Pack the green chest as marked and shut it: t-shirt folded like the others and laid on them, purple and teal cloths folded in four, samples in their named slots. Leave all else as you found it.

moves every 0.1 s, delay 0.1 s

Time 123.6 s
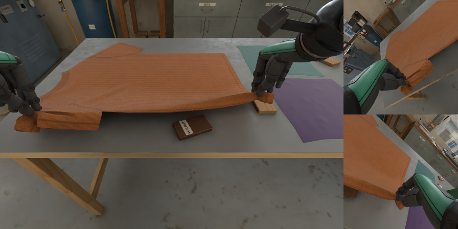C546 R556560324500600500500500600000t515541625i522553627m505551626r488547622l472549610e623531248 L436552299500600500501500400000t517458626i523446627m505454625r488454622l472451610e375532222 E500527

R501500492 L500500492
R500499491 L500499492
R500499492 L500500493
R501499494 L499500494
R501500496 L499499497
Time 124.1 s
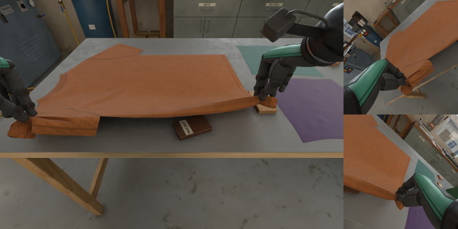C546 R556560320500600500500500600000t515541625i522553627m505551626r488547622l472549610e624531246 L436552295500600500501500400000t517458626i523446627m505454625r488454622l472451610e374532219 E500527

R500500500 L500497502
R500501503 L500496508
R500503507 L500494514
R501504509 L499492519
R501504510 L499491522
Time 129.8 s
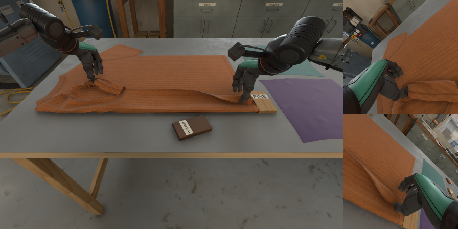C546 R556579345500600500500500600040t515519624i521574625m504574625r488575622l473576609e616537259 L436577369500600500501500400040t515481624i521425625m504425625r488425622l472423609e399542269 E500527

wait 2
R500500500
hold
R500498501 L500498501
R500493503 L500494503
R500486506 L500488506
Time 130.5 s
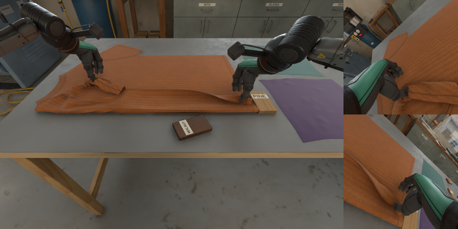C546 R556578346500600500500500600040t515519624i521574625m504574625r488575622l473576609e616537259 L436577370500600500501500400040t515481624i521425625m504425625r488425622l472423609e399542269 E500527

R500481510 L500482509
R500477511 L500478510
R500475512 L500476508
R499473512 L500475505
R500473512 L500475503e505487504
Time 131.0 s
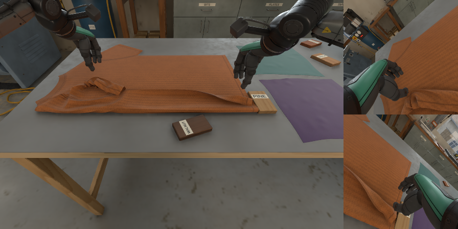C546 R556568351500600500500500600040t515519624i521574625m504574625r488575622l473576609e613534262 L436567374500600500501500400040t515481624i521425625m504425625r488425622l472423609e403539273 E500527

R500473511 L500475502e504486502
R500473511 L500474501
R500473510 L500473501
R500475509 L500474500
R500477508 L500477500
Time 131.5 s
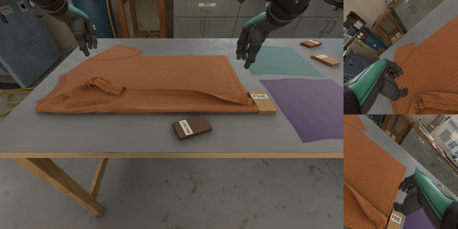C546 R556555356500600500500500600040t515519624i521574625m504574625r488575622l473576609e608529267 L436555375500600500501500400040t515481624i521425625m504425625r488425622l472423609e406533275 E500527

R499482506 L500483500
R500489504 L500489500
hold
R500498500
hold
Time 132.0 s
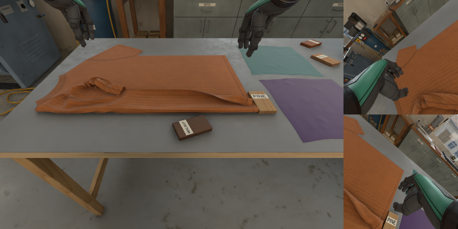C546 R556549359500600500500500600040t515519624i521574625m504574625r488575622l473576609e605527269 L436548375500600500501500400040t515481624i521425625m504425625r488425622l472423609e408529276 E500527

L500499500
R501501500 L500500500
R500508501e501509502 L500508501e502516505
R500519502499500500500e501524507 L500520502499500500500e504538510
R500529502e502538510 L500531502e505555514
R500531503e503541510 L500532503e504556514
R500526501e504539509 L500526501e505552513
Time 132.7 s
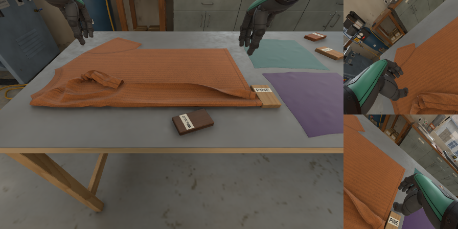C548 R556549356500600499500501600040t515519624i521574625m504574625r488575622l473576609e606528268 L436549373500600499501499400040t515481624i521425625m504425625r488425622l472423609e409535276 E500527

R499519497e503535509 L500519498e506547513
R500509496e502531509 L500509496e507541514
R500499497501500500500e501520508 L500499497501500500500e508527512
L500495498e506512507
L500493498e504500502
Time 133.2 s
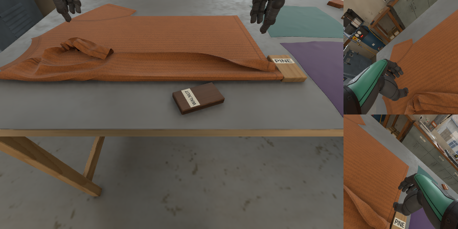C553 R556541347500600499500501600040t515519624i521574625m504574625r488575622l473576609e607528264 L436541364500600500501500400040t515481624i521425625m504425625r488425622l472423609e412540274 E500527

hold
hold
hold
E500509
E500532
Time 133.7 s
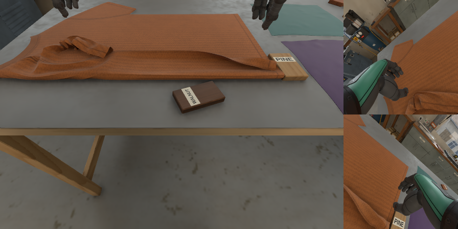C553 R556540347500600500500500600040t515519624i521574625m504574625r488575622l473576609e607528264 L436539364500600500501500400040t515481624i521425625m504425625r488425622l472423609e413541274 E500527

E500566
E500597
R500500500 E500613
E500609
E500584
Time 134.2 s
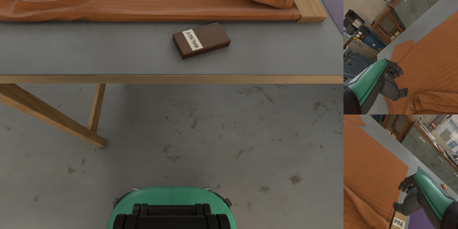C571 R557533351500600500500500600040t515519624i521574625m504574625r488575622l473576609e607521268 L436533369500600500500500400040t515481624i521425625m504425625r488425622l472423609e413534279 E500545

hold
hold
hold
hold
hold
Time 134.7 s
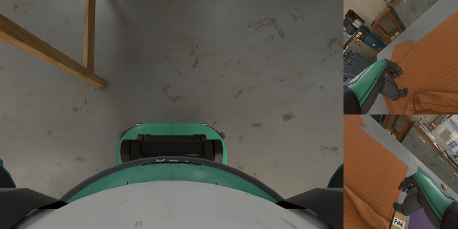C587 R557529357500600500501500600040t515519624i521574625m504574625r488575622l473576609e607517273 L437529374500600500500500400040t515481624i521425625m504425625r488425622l472423609e413530285 E500562

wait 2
E500494
E500474
E500441
E500406
E500376
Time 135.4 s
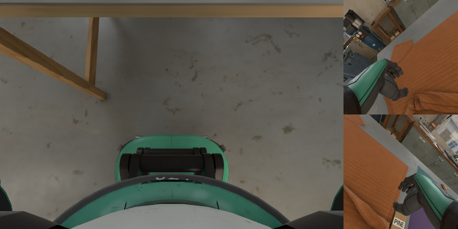C581 R557531354500600500501500600040t515519624i521574625m504574625r488575622l473576609e607518271 L437530372500600500500500400040t515481624i521425625m504425625r488425622l472423609e413532283 E500555

E500360
E500359
E500374
E500403
E500441
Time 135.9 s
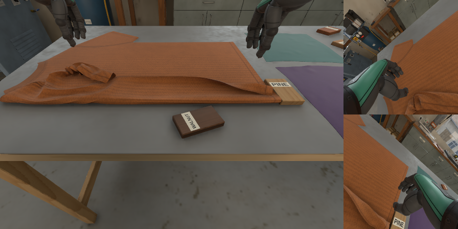C542 R556544346500600500500500600040t515519624i521574625m504574625r488575622l473576609e607532263 L436544362500600500501500400040t515481624i521425625m504425625r488425622l472423609e413545273 E500517

hold
hold
hold
hold
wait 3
B503500500
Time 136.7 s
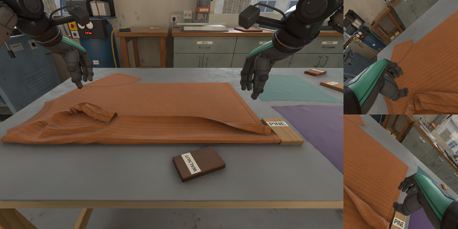C534 R556548345500600500500500600040t515519624i521574625m504574625r488575622l473576609e607535262 L435547361500600500501500400040t515481624i521425625m504425625r488425622l472423609e413549272 E500508

B507500500
B512500500
B516500501
B520500501
B524500501
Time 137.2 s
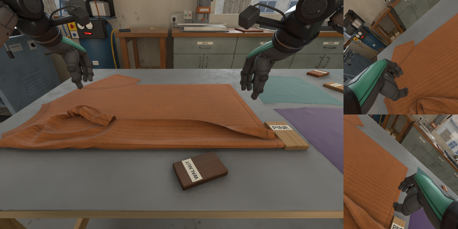C534 R556548345500600500500500600040t515519624i521574625m504574625r488575622l473576609e607535261 L435547361500600501501501400040t515481624i521425625m504425625r488425622l472423609e413549271 E500508

B527500501
B530500501
B532500501
B534500501
B535500501
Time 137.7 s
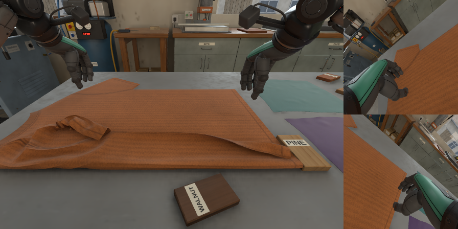C534 R556548345500600500500500600040t515519624i521574625m504574625r488575622l473576609e607535261 L435547361500600500501500400040t515481624i521425625m504425625r488425622l472423609e413549270 E500508

B535500501
B535500501
B534500501
B532500501
B529500501
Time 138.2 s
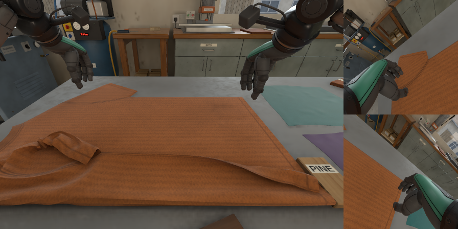C534 R556548345500600500500500600040t515519624i521574625m504574625r488575622l473576609e607535261 L435547361500600500501500400040t515481624i521425625m504425625r488425622l472423609e413549270 E500508

B526500501
B523500501
B520500501
B515500501
B511500500
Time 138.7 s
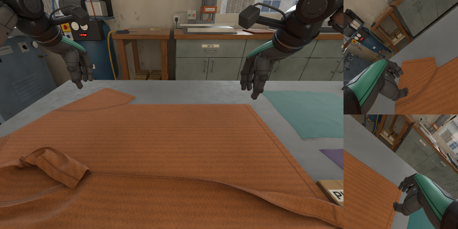C534 R556548345500600500500500600040t515519624i521574625m504574625r488575622l473576609e607535261 L435547361500600500501500400040t515481624i521425625m504425625r488425622l472423609e413549271 E500508

hold
hold
hold
hold
hold
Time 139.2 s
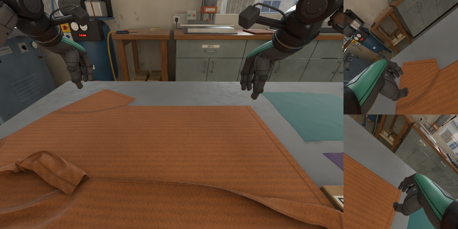C534 R556548345500600500500500600040t515519624i521574625m504574625r488575622l473576609e607535263 L435547361500600501501501400040t515481624i521425625m504425625r488425622l472423609e413549272 E500508

hold
R501500501t500504500i500495500m500495500r500494500l500495500 L501500503t500495500i500504500m500505500r500505500l500505500
R502500502 L501500506
R504501505t500504500i500495500m500495500l500495500 L502501510i500504500m500505500r500505500l500505500
R505502507t500503500l500498500 L503502514t500501500i500499500m500501500r500503500
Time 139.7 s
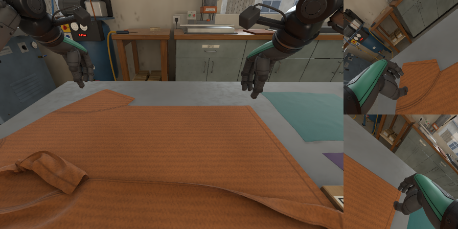C534 R556548346500600500500500600032t516523624i521570625m504570625r488570622l473572609e607535262 L436548363500600500501500400032t515477624i521429625m504430625r488429622l472428609e414548272 E500508

R507503508t500508498i500495499m500498499 L504504518501500500500t501491498i499504499m500503499
R508504509t499500500i501500500m500499500 L505505520t500499500i500501500m500501500
R508505509t500504500i500497500m500498500 L505505521t500493499i500503500m500502500
R507506509t501513497i500493498m500496499 L505505521501501500500t501484496i500508499m500505499
R507507509t500501500i500499500m500500501 L504506520502501501500t500501500i500499500m500501500
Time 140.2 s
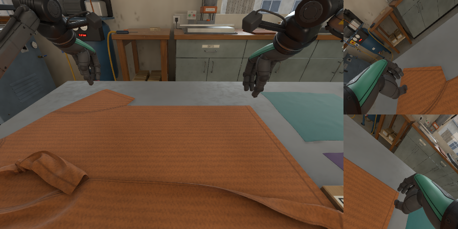C534 R560550350500600500500500600024t515527624i521566625m504567625r488569622l472571609e607536263 L438550373501600501501501400024t515471624i521431625m504432625r488431622l472429609e420544276 E500508

R507507509t499495501i500504501m500502501 L503507518t499507501i500499500m500498500
R506506507 L503508516i500496501
R505507506t500495501 L503507514501500500500
R504507504i500501500 L502507511
R503507504 L501508509501500500500
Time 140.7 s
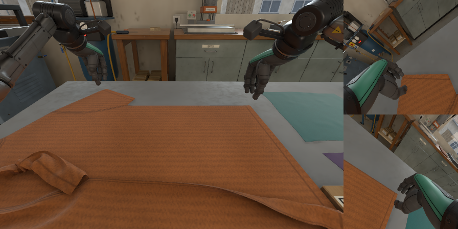C534 R563554354500600500500500600028t515526624i521568626m504568626r488569622l472571609e606537263 L439554381500600502500502400028t515474624i521431625m504431625r488431622l472429609e428539279 E500508

R502507503 L501508507
R501509502 L500509506501500500500
R501510501 L500509505
R501510501 L501510504
R501510501 L501510503
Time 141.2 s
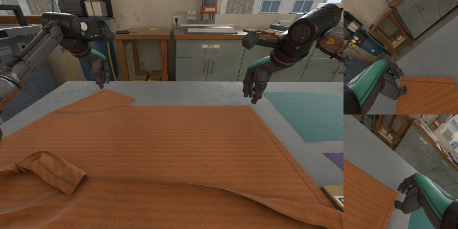C534 R564558356500600500500500600028t515525624i521568626m504568626r488569622l472571609e606539263 L439558385500600503500503400028t515475624i521431625m504431625r488431622l472429609e432538279 E500508

R501511501 L500511503
R500511501 L500511503
R500511500 L500511502
R501510500 L500510501
R501508500 L500508501
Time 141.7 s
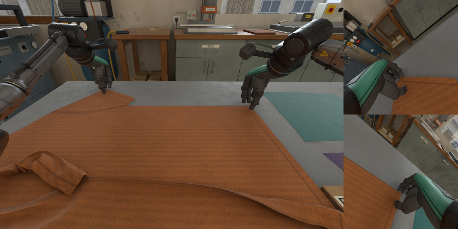C534 R564564356500600500500500600028t515525624i521568626m504568626r488569622l472571609e607541263 L440564386500600503500503400028t515475624i521431625m504431625r488431622l472429609e433540280 E500508

R500506500 L500506500
R500504499 L500504500
Lt501499500r500501500l500502500
R500502500 Lt501494500i500503500m500501500r500505500l500505500
Lt502489498i500506499m500503500
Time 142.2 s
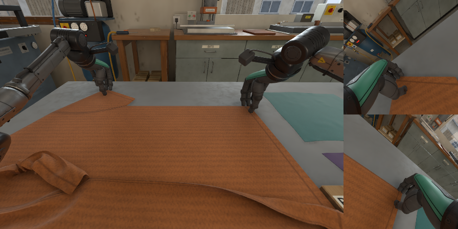C534 R564566356500600500500500600028t515526624i521568626m504568625r488569622l472571609e608542262 L440566387500600504500504400028t514474624i521431625m504431625r488432622l472430609e433541280 E500508

Lt502486497i500507498m500504499
L500503500t501491498i500505499r500503500l500503500
Lt500498500i500501500m500502500r500503500
Lt500503501i500499501m500500501l500503500
Rt500500501m500501500 L499502500t500504501m500500501r500502500
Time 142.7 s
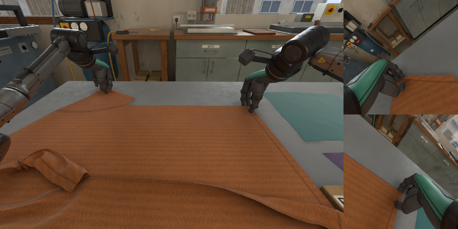C534 R564566356500600500500500600028t515525624i521568626m504568625r488569622l472571609e608542262 L440566386500600504500504400012t516464622i521438624m504436624r488439622l472436609e432542280 E500508

Lr500502500l500502500
Lt500503501
Rt500501500i500499500r500499500 Lt500503501i500499500
Rt500506500i500495500m500495500r500494500l500495500 Lt501492498i500505499m500503500
R500502501 Lt502477491i499513496m500507498
Rt500506500i500494500m500495500r500494500l500495500 Lt505465482i499520492m500511496
R500503501t500507499i500494500m500495500r500494500l500495500 Lt504470483i499517492m500510496r500502500l500502500
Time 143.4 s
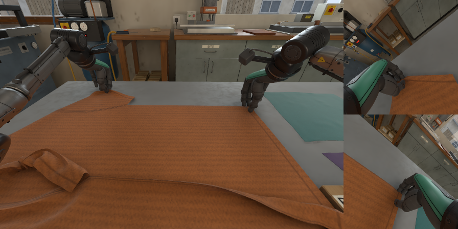C534 R564566356500600500500500600020t515529625i521564626m504564625r488564622l472567609e607542262 L440566386500600504500504400000t516456620i521442623m504440623r488440622l472438609e432542280 E500508

R500503501t500507499i500494500m500495500r500494500l500495500 Li499518493
Rt500507499i500494500m500495500r500494500l500495500 Lt505476486i499520492m500504499r500503500l501503500
Ri500493500m500495500r500494500l500495500 Lm500503500r500503500l501503500
Rt500506500i500493500m500495500r500494500l500495500 Lt506477486i502523491m501504500r500503500l500503500
Ri500492499m500495500r500494500l500495500 Lt507477486m501504499l500503500
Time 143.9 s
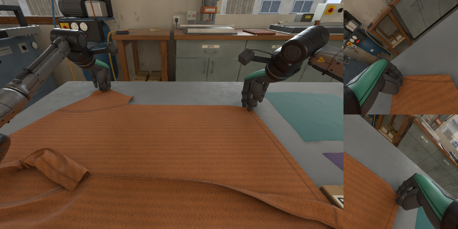C534 R564566357500600500500500600007t515535625i521556626m504557625r488555622l472559609e607542263 L440566386500600504500504400000t513450618i516439625m504448621r488444622l473442609e432542280 E500508

Rt500506500i500492498m500495500r500494499l500495500 Lt507476486i504525490m501504499r500502500
Rt501507500i500493498m500495500r500495499l500495500 Lm500505498r500502500l500502500
Rt501503499m500494499l500494500 Li503526489
Rm500494500 Lt506475485m500505498r500502500l500502500
Rt502516495i499492497m500496498 Li502527489
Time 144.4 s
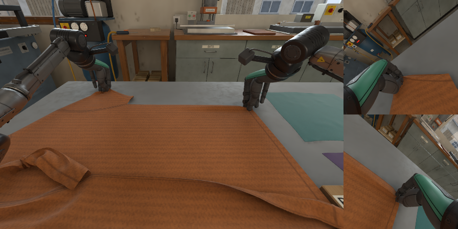C534 R564566357500600500500500600000t514537626i522550626m504551626r487547621l472551609e607542263 L440566386500600504500504400000t515449618i518439625m504450622r488447622l472445609e432542280 E500508

Rt504533486i498485493m501493495
Rt507546475i497477488m501490493 Lt504475484i500528488m501504498r500501500
Rt507546472i497474486m501489493 Lm501504498l500501500
Rt508544473 Lr500501500
Rt508535477
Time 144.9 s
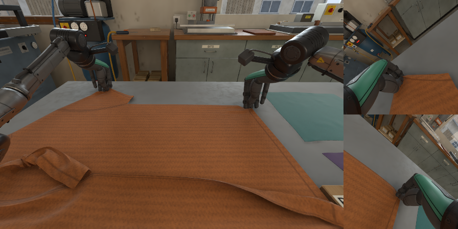C534 R564566357500600500500500600000t513550622i521548625m503549625r487547621l472549609e607542263 L440566386500600504500504400000t516448618i521439626m505451622r488449622l472447609e432542280 E500508

Rt508533478 L500502500i499528488
R500500500 L500500500
R500498499t508532478i497478488 L500498500
R500494499 L500494499t505475484
R500491498 L500489498m500505498
R500489498 L500486497r500501500
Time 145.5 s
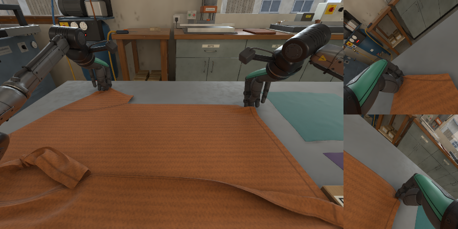C534 R564565356500600500500500600000t513551621i521547625m502550625r487547621l472549609e607542262 L440564386500600503500503400000t516448619i521439626m505451622r488449622l472447609e432541279 E500508

R500490497 L500487497i498529487l500501500
R500491498 L500488497
R500491498 L500488498
R500492499t504505498i499496498m502497499r500504500l501504500 L500489498t504475483r500501500
R500493499t503503499i499497498m502498499 L500491498
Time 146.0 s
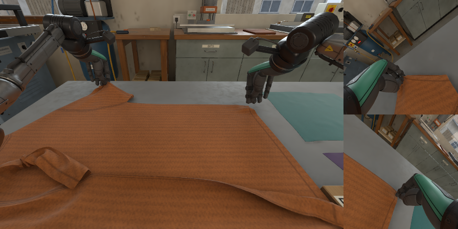C534 R564560355500600500500500600000t513551621i521547625m502550625r487547621l472549609e607540262 L440558385500600503500503400000t516447619i524441626m505452622r488450622l472448609e432539279 E500508

R499496499t502502499i500497499l500503500 Ll500501500
Rt502506496i500494498m500497499 L500498499
Rt501503497i500495498m500498499
Rt500496500i500499500m499500500
Ri500501500
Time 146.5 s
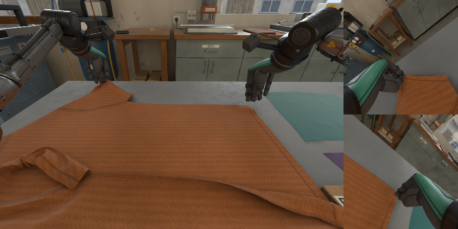C534 R564559355500600500500500600000t513549621i523549625m503550625r487551621l472553609e607540263 L440556384500600503500503400000t516447619i524441626m505452622r488451622l472449609e432538279 E500508

Rm500501501
Rt500497500i501501500m500501501
Rt499497500 L500500500
R498500500t499496501i501502501m499502501r500501501l500501500
R494500500t499488502i501509503m499510502r500509501l499508501
R491500500t499477503i502518503m499518503r500518501l499514501
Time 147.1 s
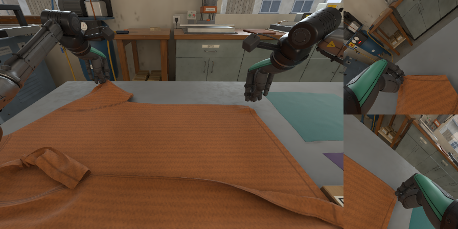C534 R564559355500600500500500600000t513547621i524551626m503550625r487551621l472553609e607540263 L440557384500600503500503400000t516447619i524441626m505452622r488451622l472449609e432538279 E500508

R493500500t500475501i500521501m500517500r500521500l500516500
Rt501482501i499515500m500514500l501514499
Rt501492500i498509498m501509498l501510499
Ri498504498m501505499
Lm500505497
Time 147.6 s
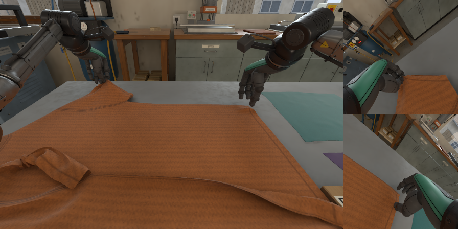C534 R561559355500600500500500600038t513519623i524573628m502572627r487574622l472573609e606540264 L440557384500600503500503400000t516447619i524441626m505452622r488451622l472449609e432538279 E500508

Rt501500501i499500499m501500500
hold
Rt501501501
Ri499500499
Rt501501500
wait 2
R500502500
R500505500
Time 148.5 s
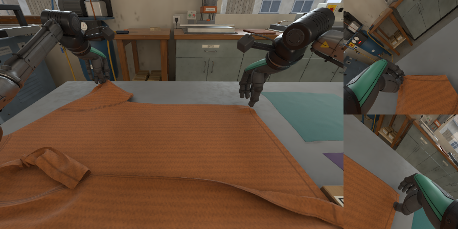C534 R561559355500600500500500600038t515520624i521573625m504573626r487574622l472575609e606540264 L440557384500600503500503400000t516447618i524441626m505452622r488451622l472449609e432538279 E500508

R500509499
R500510499
R500511499
R500510500
R500509500
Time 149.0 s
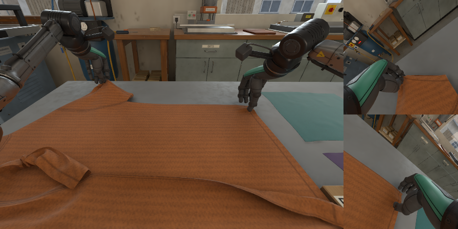C534 R561564355500600500500500600038t515520624i521573625m504573626r487574622l472576609e607541263 L440557384500600503500503400000t516447618i524441626m505452622r488451622l472449609e432538279 E500508

R500508500
hold
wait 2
Rm500500499
Rm501498499r500499500
R500501499t500504500i500496500m500494499r500494500l500495500
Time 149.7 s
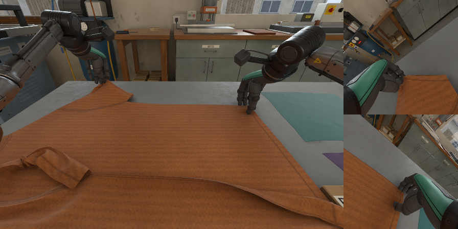C534 R562566355500600500500500600038t515520624i521574625m504573625r487574622l472576609e607542263 L440557384500600503500503400000t516447618i524441626m505452622r488451622l472449609e432538280 E500508

R500501498m500495500
R500502497i500496500m500496500r500494500l500495500
R500502496t500504500i500496500m500496500r500494500l500495500
R500502496i500496500m500496500r500494500l500495500
R500502497t500503500i500496500m500496500r500494500l500495500
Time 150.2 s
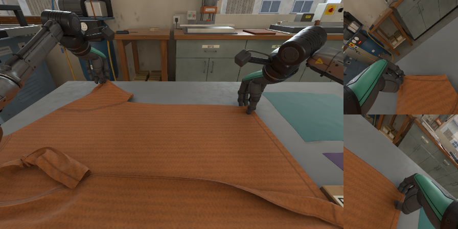C534 R561566354500600500500500600027t515525624i521568625m504566625r487565622l472568609e608542262 L440557384500600503500503400000t516447618i524441626m505452622r488451622l472449609e432538280 E500508

R500502497t500503500i500496500m500496500r500494500l500495500
R500502496i500496500m500496500r500494500l500495500
R500502496t500503500i500496500m500496500r500494499l500495500
R500502496t500502501i500495500m500496500r500494499l500494500
R500502496t500502501i500495500m500496500r500494500l500494500
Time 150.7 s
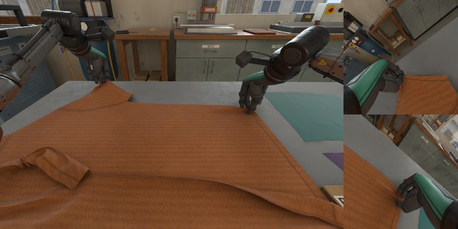C534 R561566353500600500500500600016t514531624i521562625m504560625r487556622l472561609e609543261 L440557384500600503500503400000t516447618i524441626m505452622r488451622l472449609e432538280 E500508

R500502496t501502501i500495500m500495500r500495500l501494500
R501502496t501503500i500495500m500495500r500495500l501494500
R501502496t501504500i500495500m500495500r500495500l500494500
Rt500504500i500494500m500495500l500495500
Ri500494500m500495500
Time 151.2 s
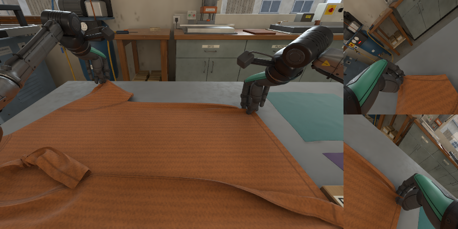C534 R562566351500600500500500600004t515536624i521556626m504554626r487548622l472551610e610543260 L440557384500600503500503400000t516447618i524441626m505452622r488451622l472449609e432538280 E500508

Rt500504500i500493499m500494499
Rt500505500i499493498m500494499
R500503499t500506500
R500503499t501507498i499494498m501496498
Rt501515495i499490496m501493497
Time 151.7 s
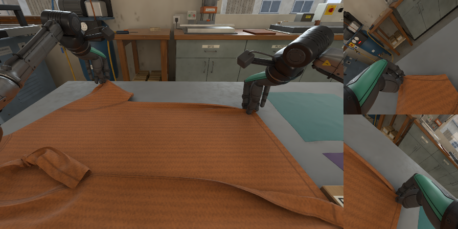C534 R561566351500600500500500600000t515537626i521552626m503552627r487547622l472549609e610543260 L440557384500600503500503400000t516447618i524441626m505452622r488451622l472449609e432538280 E500508

Rt502521492i499486494m501491495
hold
Rm501491496
hold
R500501499
R500499498i496488495
R500496498
R500492498
